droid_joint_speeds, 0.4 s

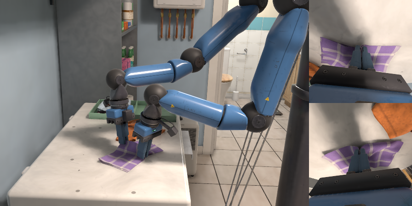R joints -29 45 42 8 -91 -113, 575 97 42, -12 10 -99, -62 -79 0, 4. L joints -4 5 102 7 -95 -33, 500 162 22, 18 -13 -97, 62 79 0, 7. Torso joints 732. Base. Camera 435 1150 502, 3 -96 -29, -100 -4 2

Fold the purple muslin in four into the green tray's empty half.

[0.00, 0.01, -0.04, 0.00, 0.04, 0.00, 1.00, 0.00, -0.01, -0.01, 0.00, 0.02, 0.00, 0.97, 0.069, 0.000, 0.000, 0.000]
